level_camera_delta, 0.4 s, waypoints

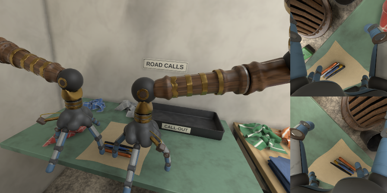R 7 427 424, 0 100 0, -97 0 26, 187, tips 0 -102 179, 146 0 158, 0 105 179, -146 0 157. L -253 428 493, 0 100 0, -97 0 25, 191, tips 0 105 179, 144 0 160, 0 -105 180, -146 0 157. Base. Camera 485, 2 36 93, 100 -6 0

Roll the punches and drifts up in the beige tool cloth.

R500500500500500500474t500510500i500500500m500482500r500500500 L500500500500500500471t500487500i503500498m500518500r500500500 B500500500
